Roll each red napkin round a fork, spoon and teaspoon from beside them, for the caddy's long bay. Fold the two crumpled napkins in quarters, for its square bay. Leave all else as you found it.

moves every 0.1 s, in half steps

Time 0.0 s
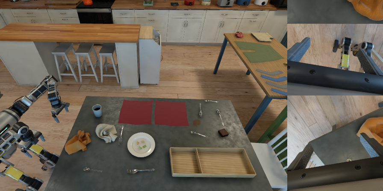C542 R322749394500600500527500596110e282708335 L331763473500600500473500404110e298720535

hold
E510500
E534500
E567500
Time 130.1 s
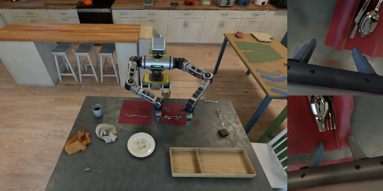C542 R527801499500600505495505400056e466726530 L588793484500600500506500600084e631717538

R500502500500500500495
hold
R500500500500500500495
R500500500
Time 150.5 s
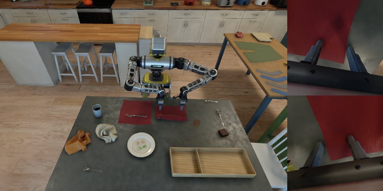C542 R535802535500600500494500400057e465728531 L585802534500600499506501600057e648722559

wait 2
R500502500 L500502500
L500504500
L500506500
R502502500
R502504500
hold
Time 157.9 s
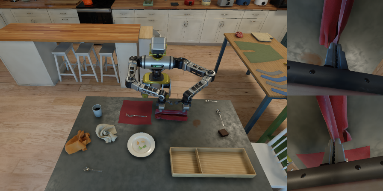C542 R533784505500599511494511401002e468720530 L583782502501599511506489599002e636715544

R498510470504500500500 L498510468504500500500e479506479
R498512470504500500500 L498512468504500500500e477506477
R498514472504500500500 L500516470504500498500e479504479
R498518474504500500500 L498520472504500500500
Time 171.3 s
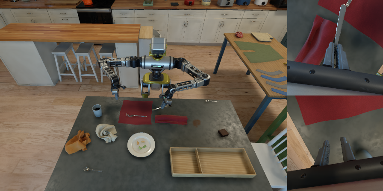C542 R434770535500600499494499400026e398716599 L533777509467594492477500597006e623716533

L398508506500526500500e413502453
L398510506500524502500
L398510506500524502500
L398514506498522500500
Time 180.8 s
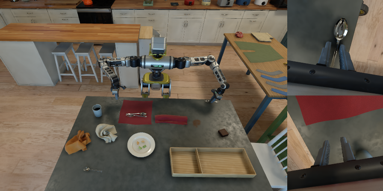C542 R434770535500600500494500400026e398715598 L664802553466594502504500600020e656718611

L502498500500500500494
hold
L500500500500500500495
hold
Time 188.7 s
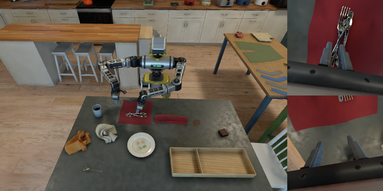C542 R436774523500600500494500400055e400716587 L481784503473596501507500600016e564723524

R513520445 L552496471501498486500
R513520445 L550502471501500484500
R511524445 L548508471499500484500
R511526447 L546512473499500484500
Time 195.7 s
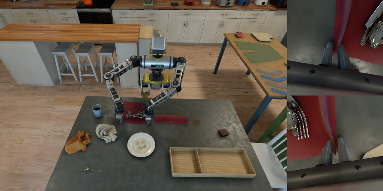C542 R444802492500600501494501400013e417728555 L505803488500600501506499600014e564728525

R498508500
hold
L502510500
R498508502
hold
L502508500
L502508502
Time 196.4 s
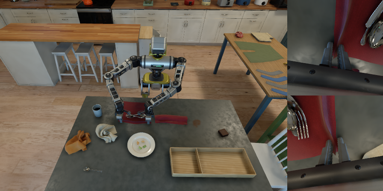C542 R444802492500600500494500400013e417728555 L506803488500600501506499600013e564728525

R498506504
L502510502
hold
R500508504 L502508504
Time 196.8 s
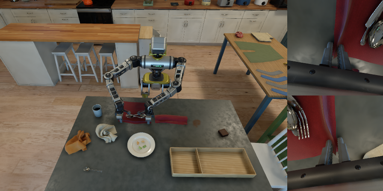C542 R444802492500600500494500400013e417728556 L506803488500600500506500600013e564728525

hold
hold
R498508504 L502510502
hold
L502508504
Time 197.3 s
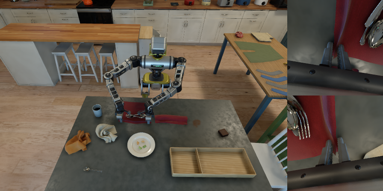C542 R444802493500600500494500400013e417727556 L506803488500600500506500600013e564728525

R498508504
hold
L500510502
R498508504 L500508504
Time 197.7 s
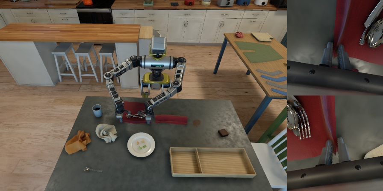C542 R444802493500600500494500400013e417727556 L506803489500600500506500600013e565728525

hold
hold
R500508504 L502508504
hold
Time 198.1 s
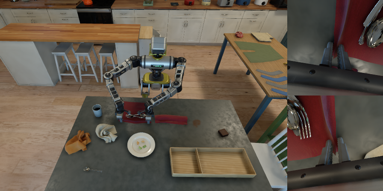C542 R444802493500600500493500400013e416727556 L506803489500600500506500600013e565728525

R498508504
R498508504
hold
R500508504
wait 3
R498508502500500500496 L500508502500498500496
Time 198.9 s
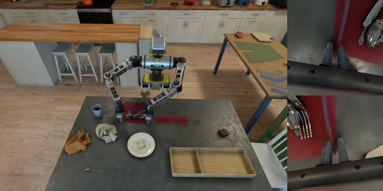C542 R444802494500600500493500400013e416727556 L506803489500600500506500600013e565728525

hold
R498508502502500500505 L502510502
hold
L502510502502500500497
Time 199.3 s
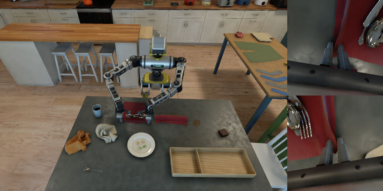C542 R444802494500600500494500400012e416727557 L506803489500600500505500600011e565728525

R498510502500500500505 L502510502502500498497
L502510502502500498497
hold
hold
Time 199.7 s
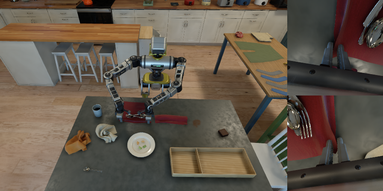C542 R444802494500600500494500400011e416727557 L506803489500600500506500600011e565728525

R498508502502500500490 L502508502500500500494
R498506502 L502506502500500500494
R498510502 L502506500
R498508502
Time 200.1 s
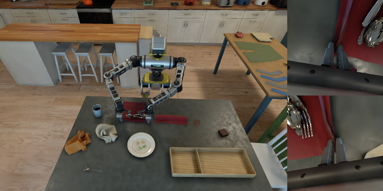C542 R445802494501600500494500400006e416727557 L506802489500600500506500600008e566728525

R498506502 L502504502
R498504502 L502506502
hold
hold
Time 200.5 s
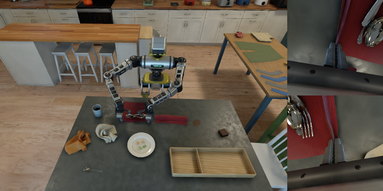C542 R445801494501600500494500400002e416727557 L506802489500600500506500600003e566728525

hold
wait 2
R496500502498500502504 L502500502500500500497
R496496504 L502494504498502498500
R496488506494500502500 L502486504494502498500
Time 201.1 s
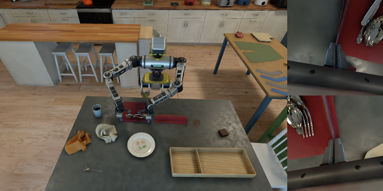C542 R444801494500600499494499400002e415727558 L506802490500600500506500600002e566727524

R496482506492500502500 L502482506492500500504
R496480508490500501500 L502480508490498501500
R496482508490500501500 L503480510490500501500
R497482510490500501500 L503482512490500501500
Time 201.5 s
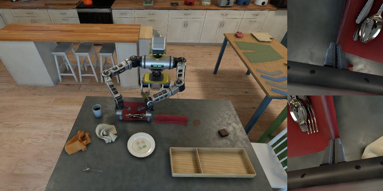C542 R444797496499600492494492400002e411725562 L506797492499600492506508599002e571723523

R497482510490500503500 L505482512490500499500
R497482512488500503500 L505484512490500499500
R497484512488500501500 L505484512488500499500
R497486514488500501500 L505486514488500499500
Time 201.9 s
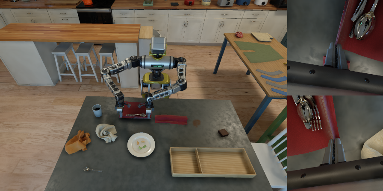C542 R444793499499599484494484402002e408723567 L506793495499599484506516598002e574720522

R497486514488502503500 L503488516488500499500
R497490516486502503500 L503490516486498501500e504476498
R497496518486500501500 L505494518484498501500e504478498
R497500520486500501500 L505498518484500499500
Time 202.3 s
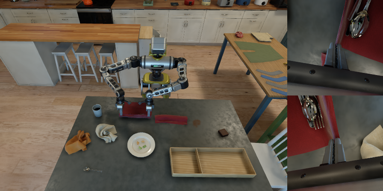C542 R444791502498596474494474404002e404723574 L506791498498596474506526596002e576715522

R497500520486500501500 L503502518486500499500
R497502520486500503500 L503504518486500499500
R497502520484502503500 L503502520486500499500
R497504520484502501500 L505504520486500499500
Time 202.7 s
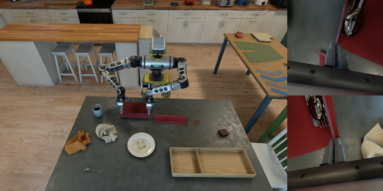C542 R445791506497593463495463407002e402722581 L507791503498593463506537593002e575714522

R497506520486500501500 L505506520486498499500
R497508518486500503500 L503508518486498499500
R497510516486502503500 L503510516486500501500
R497512516488502501500 L503514516486500501500
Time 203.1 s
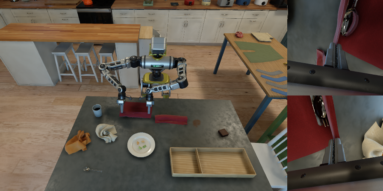C542 R445792510497588453495453412002e400723587 L507792507497589454505547588002e574714522

R497514516488500501500 L503516516486500499500
R497516516488500503500 L503516514488500499500
R497516514488502503500 L503516514488498499500
R497518512488502501500 L503516512488498499500
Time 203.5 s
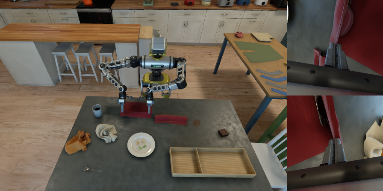C542 R445795513496583445495445417002e399723591 L507796510496584445505555583002e571717522

R497518512488500501500 L503516512488500499500
R499514510490500501500 L503514510490500501500
R498512506494500502500 L502510506494500500500
R496508504 L502506502
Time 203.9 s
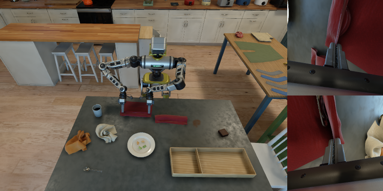C542 R445798515496579439495439421002e399724593 L507798512496580440505560580002e569719523

hold
R496504502500502500500
hold
hold
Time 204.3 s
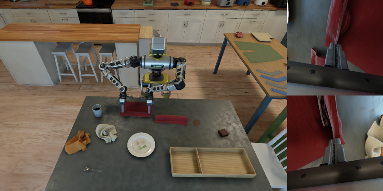C542 R445798516497579438495438421002e399724593 L507798512496579439505561579002e568719523

R496502502 L502502504498498498500
R494504506 L502502506e486496503
R495504510 L502504508500498498500e488498503
R497506512 L505504510
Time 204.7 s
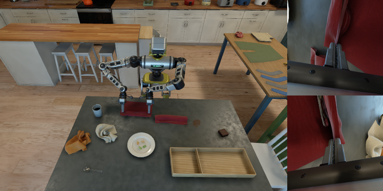C542 R445798516497579438495438421002e399724594 L507798513496579438505562579002e567719523

R497506514 L505504510
R495506514 L505504510
R495506510 L505504510498500498500
R494506508 L504504508
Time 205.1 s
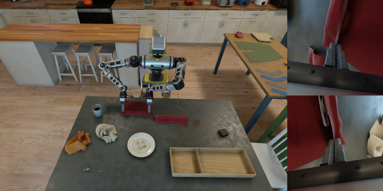C542 R446799519497579438495438422002e399724595 L508799515496578438505562578002e567719523

hold
hold
hold
R500500500500500500500 L500500500500500500500
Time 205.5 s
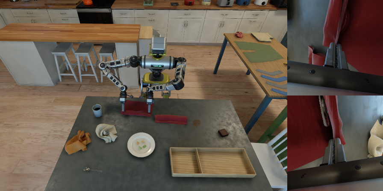C542 R446799520497579438495438422002e399723596 L508799516496578438505562578002e566720523

hold
hold
hold
R500500500500500500500 L500500500500500500500
hold
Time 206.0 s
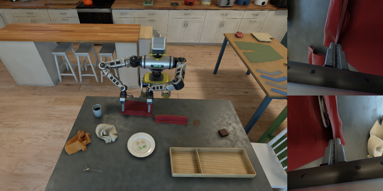C542 R446799519497578438495438422002e399723596 L508799516496578438505562578002e566720523

hold
hold
R500500500500500500516 L500500500500500500516
hold
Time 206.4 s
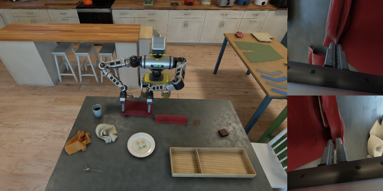C542 R446799519497578438495438422018e399723596 L508799516496578438505562578017e566720523

R500500500
hold
hold
hold
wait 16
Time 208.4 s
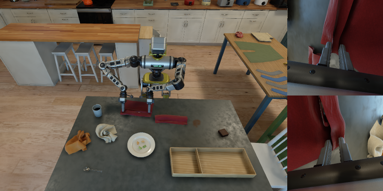C542 R446799519497578438495438422018e399723596 L508799516495578438505562578018e566720523

R495500510502502504500 L502500508502498498500
R491500521504504506500 L505498518504498496500
R494494530508502504500 L504490528506498498500
R498486536512502501500 L504484534512500497500
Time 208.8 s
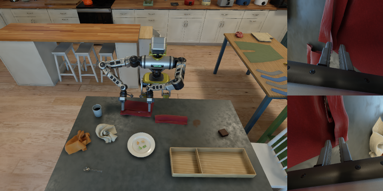C542 R445798524494580441495441420018e398722598 L508798519498580440505560580018e566719524

R502478536518502499500 L502478534518500499500
R504476532524500499500 L498474532524500499500
R506476526528500498500 L496476530528500498500
R506480526530500498500 L498480528530500498500
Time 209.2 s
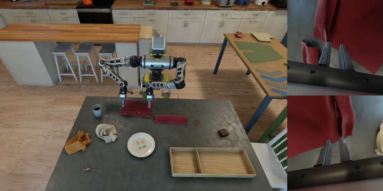C542 R445794530495588453494453412018e398720601 L508793526499588452506548588018e569717523

R508486526530500498500 L496486528530500498500
R510492527530500498500 L494492528530500498500
R512496529530500498500 L492498531530500498500
R514498531530500498500 L490500531530500498500
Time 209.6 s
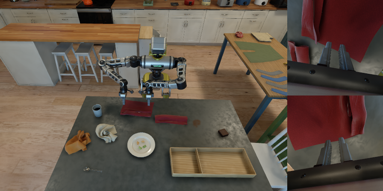C542 R448791537496597477494476403018e398720597 L507791533500597476506524597018e572718522

R516500533530500498500 L486500533530500498500e498508500
R518500531528500498500 L484500533528500498500
R516500525524500499500 L486500527522500499500
R513500517518500499500 L489500521516500499500
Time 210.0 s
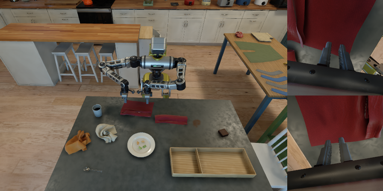C542 R451791543498600497494497400018e399722591 L504790540502600496506503600018e571720523

R507500510 L495500510510500499500
hold
hold
hold
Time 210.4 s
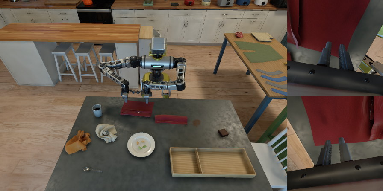C542 R452791545498600501494501400018e399722590 L503790541502600501506499600018e570721523

R502504504500500500537 L502504502498500500537
R507508510 L502506504
R509510513500504500500 L502510506500502502500
R511512517 L504512508500504502500
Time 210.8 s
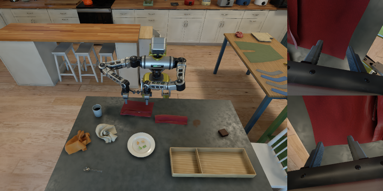C542 R453792546498600501493501400055e399722590 L503791542502600500507500600055e571722523

R511514519500504498500 L505514510500506500500
R511514519500506498500 L505516510500506500500
R511514517 L505516510
R511516517500504500500 L504516508500504502500
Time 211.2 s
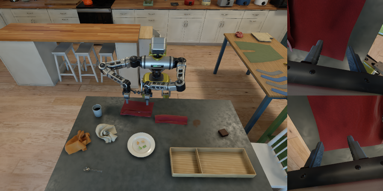C542 R456795550499600501489501401055e399723591 L505795544501600500511500599055e571724523

R509518515500504500500 L504518508500504502500
R509520513500504498500 L502520508498504500500
R509520511498504498500e502498496 L502522506498504500500
R507522510e502500494 L502522506
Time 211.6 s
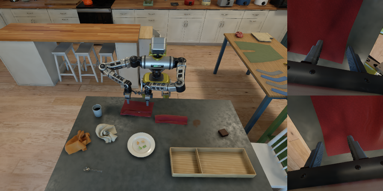C542 R458800554500600500486500401055e400724590 L505799546500600499514501599055e571726523

R504518506500502500500 L502518504
R502514502 L500514502
R500508500
hold
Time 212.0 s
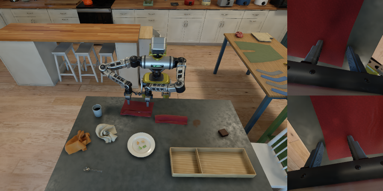C542 R459802554500600500485500401055e400725589 L506802546500600499514501599055e571728523

hold
hold
L500504500
L500506500
L500508500
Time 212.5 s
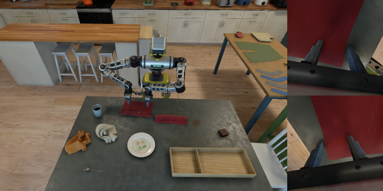C542 R459802554500600500485500401055e400725589 L506803546500600499514501599055e571728523

R500504500 L500510500
L500510500502502500500
L500508500
L500508500502500500500
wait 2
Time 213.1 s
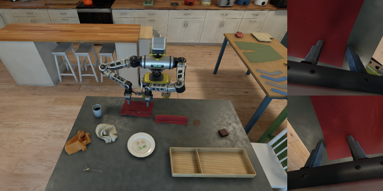C542 R459802554500600500485500401055e400725589 L506803546500600499514501599055e571728523

R500504500502500500497 L500508498502500500497
R498504498
R498504496502500500497 L500506496502500500497
R498504494 L500506494
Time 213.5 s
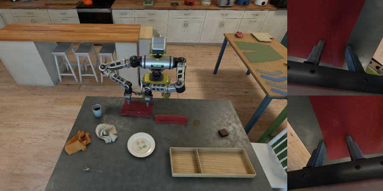C542 R459802554500600500485500401049e400725589 L505803546500600499514501599049e571728523

R498504494500500500497 L500506494502500500497
R498504494 L502508494
R498504496502500500497 L502508494502500500497
R500504494 L502506492
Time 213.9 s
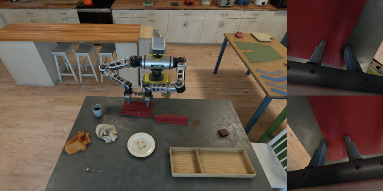C542 R458802553500600500485500401042e400725589 L505803545499600499515501599043e571728523

R500504494502500500497 L502506492500500498497
R498504492 L500508492
R498504492500500500497 L500508494502500500497
L502506494
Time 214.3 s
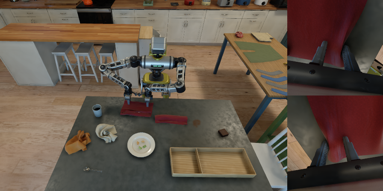C542 R458802552500600500485500401036e400725588 L505803544499600499515501599036e571728523

R498504494500500500497 L502508494502500500497
R498504492 L500508492
R500504492502500500497 L500506494500498498497
R500504494 L502506494
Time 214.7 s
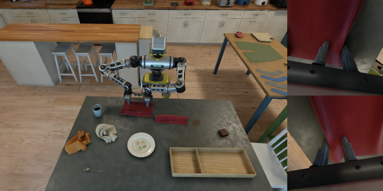C542 R458802551500600500485500401030e400725588 L505803543500600499514501599030e571728523

R498504494500500500497 L502508494500500500497
R498504494 L502508492
R498504494500500500497 L502506492502500500497
R498506494 L502506492
